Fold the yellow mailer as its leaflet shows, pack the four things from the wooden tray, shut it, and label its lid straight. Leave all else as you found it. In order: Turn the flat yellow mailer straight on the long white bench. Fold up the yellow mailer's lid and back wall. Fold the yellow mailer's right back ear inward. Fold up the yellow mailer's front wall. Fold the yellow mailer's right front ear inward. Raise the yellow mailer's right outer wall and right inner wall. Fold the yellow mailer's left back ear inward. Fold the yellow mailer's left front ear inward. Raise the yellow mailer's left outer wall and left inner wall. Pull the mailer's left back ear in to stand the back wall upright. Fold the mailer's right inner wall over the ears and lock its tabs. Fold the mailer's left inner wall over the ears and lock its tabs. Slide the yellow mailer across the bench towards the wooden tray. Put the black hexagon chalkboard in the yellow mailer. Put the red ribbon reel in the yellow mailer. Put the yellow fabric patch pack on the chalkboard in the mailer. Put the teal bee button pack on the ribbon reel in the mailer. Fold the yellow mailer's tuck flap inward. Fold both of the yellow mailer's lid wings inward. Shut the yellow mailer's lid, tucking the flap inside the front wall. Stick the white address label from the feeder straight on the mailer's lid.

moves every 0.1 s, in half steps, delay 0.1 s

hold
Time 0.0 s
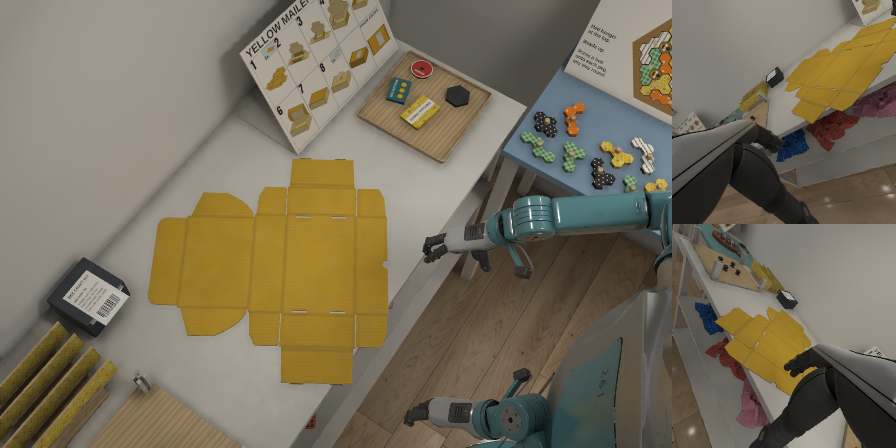C562 R562845420500600500402500520096t515488623i521606624m504606625e656780415 L551850341500600500598500479096t515512623i521394624m504394625e597800266

Le489500496
Le471500491
Le463498490
hold
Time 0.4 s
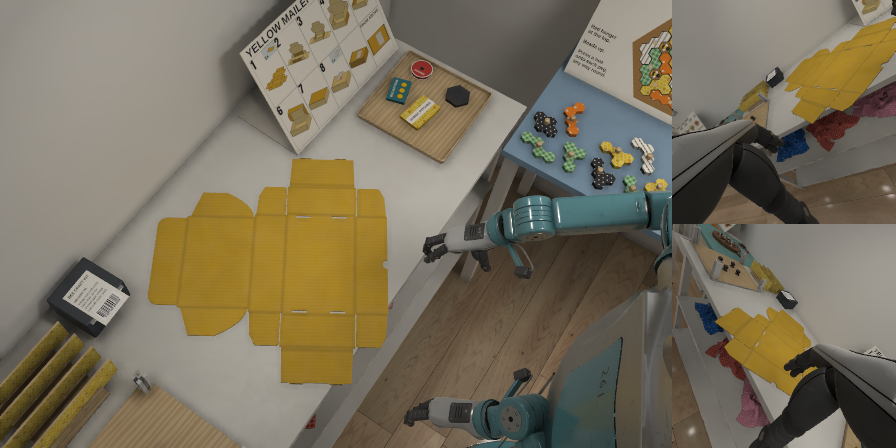C562 R562845420500600500402500520096t515488623i521606624m504606625e656780415 L551850341500600500598500479096t515512623i521394624m504394625e593800264

hold
hold
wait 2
B501499499
B505494494
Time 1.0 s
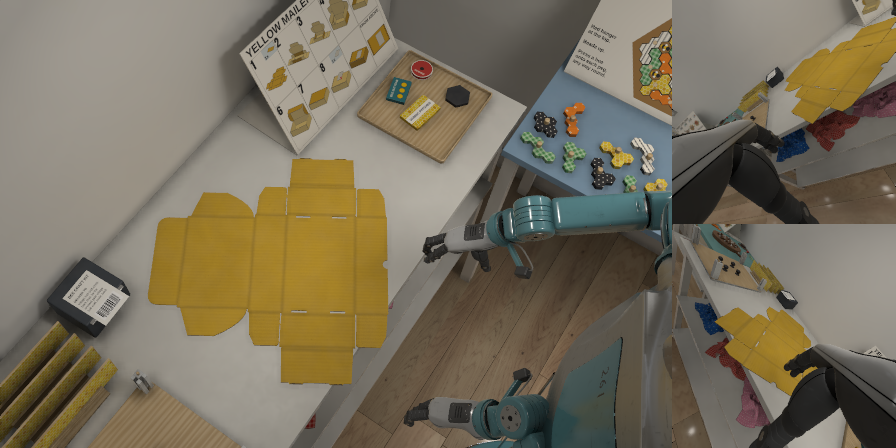C562 R562845420500600500402500520096t515488623i521606624m504606625e656780415 L551850341500600500598500480096t515512623i521394624m504394625e592800264

B511485484
B519476474
B526467465
B531459457
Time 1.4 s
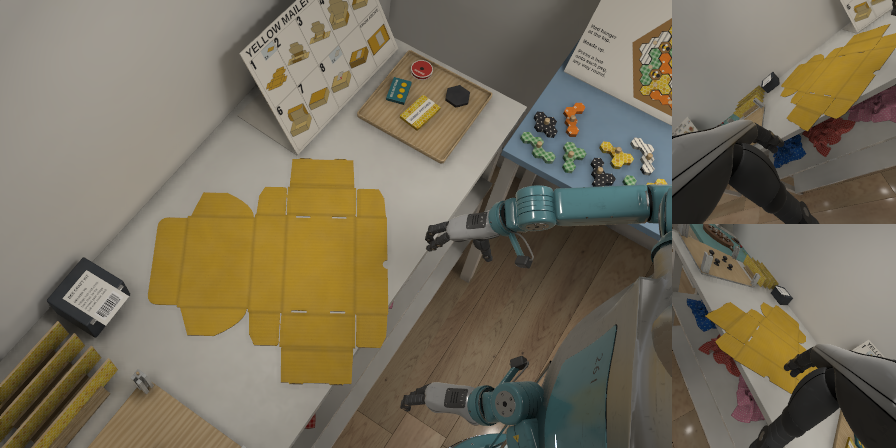C562 R564845431500600500403500526096t515488623i521606624m504606625e658780423 L548850354500600500596500474096t515512623i521394624m504394625e583800277

B535453451
B537451448
B537450447
B536451448
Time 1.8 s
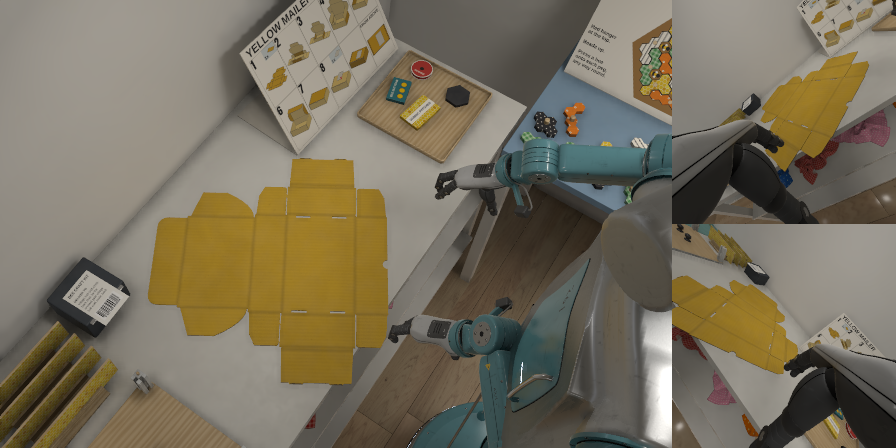C562 R572845463500600500409500541096t515488623i521606624m504606625e664780440 L544850388500600500591500459096t515512623i521394624m504394625e567800308

B534454452
B530460457
B525467464
B519475473
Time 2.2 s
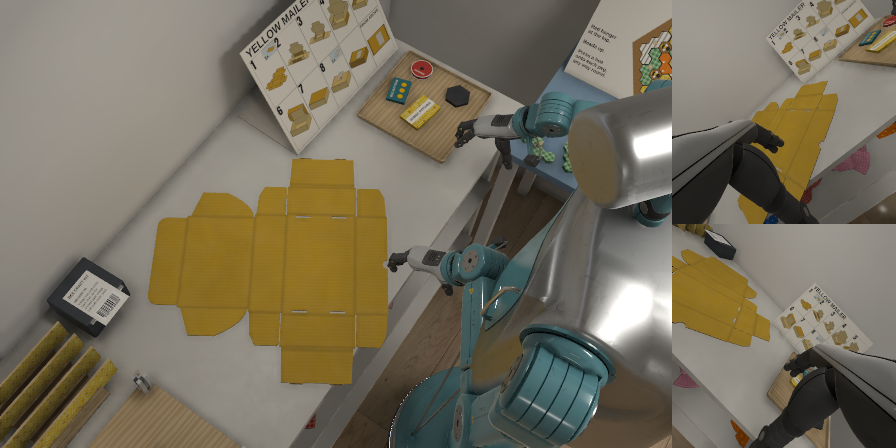C562 R584845490500600499415500553096t515488623i521606624m504606625e671780453 L546850420500600500585500447096t515512623i521394624m504394625e557800336

B512484484
B505494494
hold
hold
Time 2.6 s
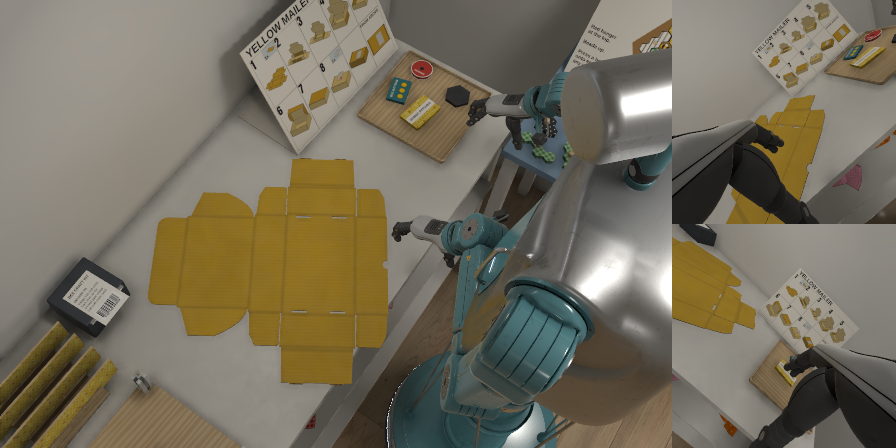C562 R589845498500600499418500557096t515488623i521606624m504606625e673780456 L547850430500600500582500443096t515512623i521394624m504394625e555800342

R470486499500496498500 L478484484500494498500 B500499500
R439474502498490498500 L458468473498490498500
R414462504499486496500 L438454459497486495500
R399456499499484496500 L428446447497482493500
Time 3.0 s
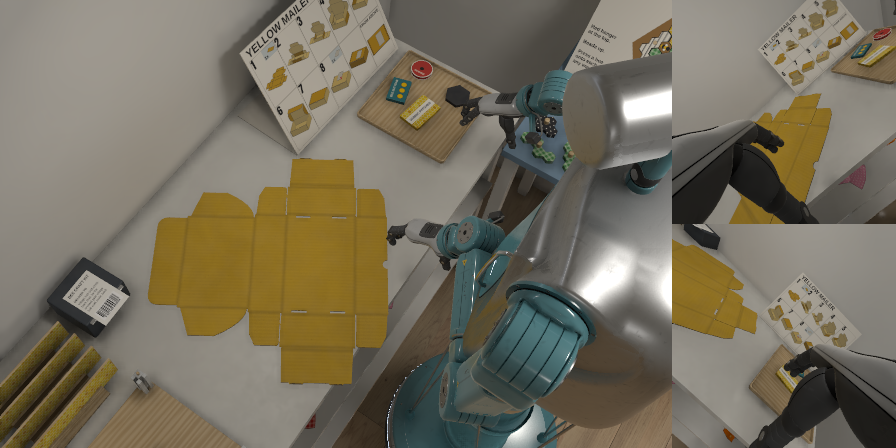C562 R580842498501600499415502553096t515488623i521606624m504606625e666783462 L542846426501600499585499447096t515512623i521394624m504394625e553800338

R391450496499484496500 L421442440499480494500e466496464
R391450498499484496500 L421442442499480496500e463494467
R391452500499482496500 L420440444497480495500e464494474
R391452500499482496500 L420440444497480495500e465494480
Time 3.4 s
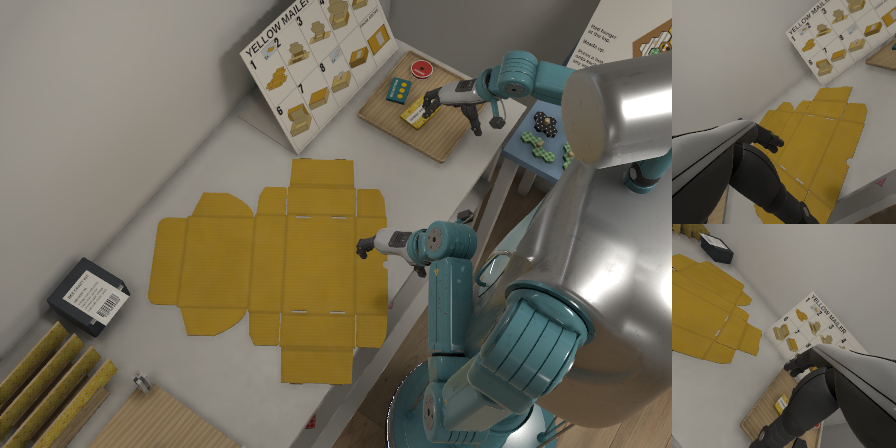C562 R560833497505600499410505544096t515488623i521606624m504606625e650786470 L527835415505600499591495458096t515512623i521394624m504394625e547799332

R391450498497482495500 L420440444497480495500e462492483
R389450497499482496500 L421440442497480493500
R389450499499484496500 L421440442497480493500
R391450500499484496500 L421440442497480495500
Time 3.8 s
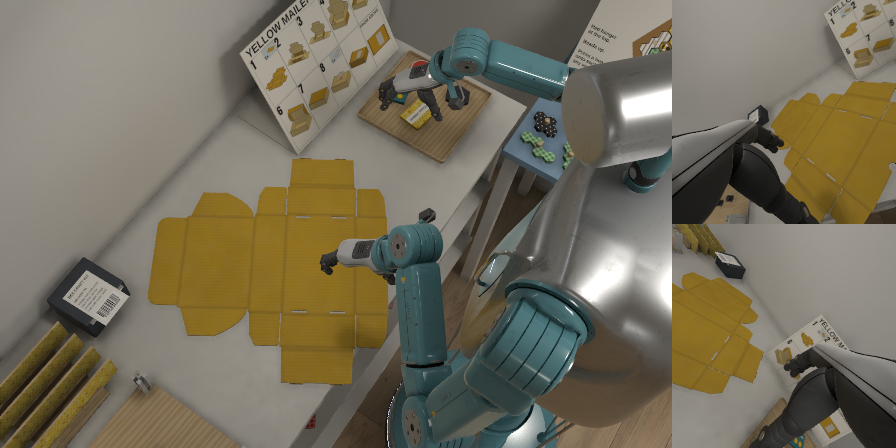C562 R534821497509600499405509530096t515488623i521606624m504606625e619784478 L509820401511599499596489474096t515512623i521394624m504394625e538797327

R391450498499482496500 L420440444497480495500
R393452498499482496500 L424442445497482495500
R407458498498486498500 L437452455499484496500
R425466499500488498500 L451462467498488498500e437468477
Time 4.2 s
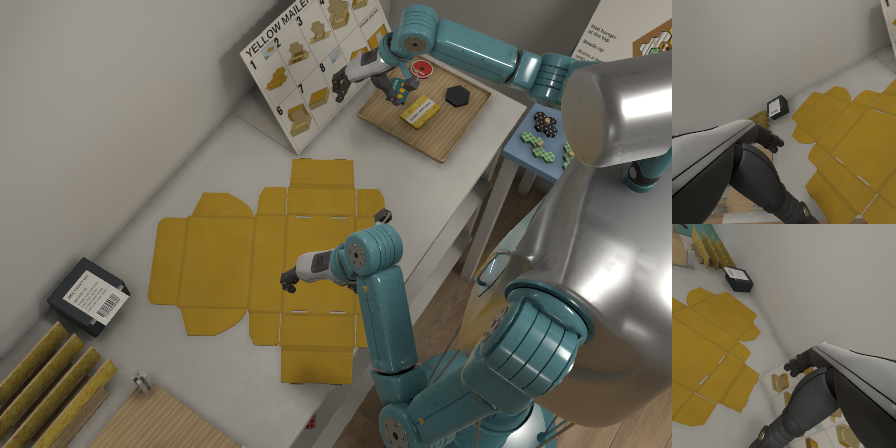C562 R512811496514599498402514517096t515488623i521606624m504606625e595775480 L493808389514599499598486487096t515512623i521394624m504394625e529794327

R435470499500490498500 L460468471498490498500e409444450
R425466498500490498500 L461470469498490498500e414436447
R411462499498488498500 L461472469499490496500e438444459
R417464500498486498500 L471480479501492496500e463464478
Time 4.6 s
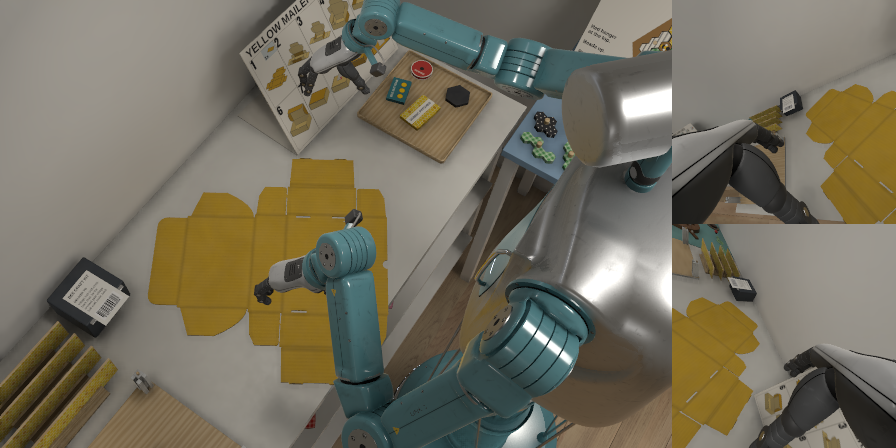C562 R496804496516599499402516509096t515488623i521606624m504606625e577761477 L484801383516599499599484495096t515512623i521394624m504394625e513782318

R435470499500488498500 L487490492
R462482500 L500498500500500500500
hold
R498500502
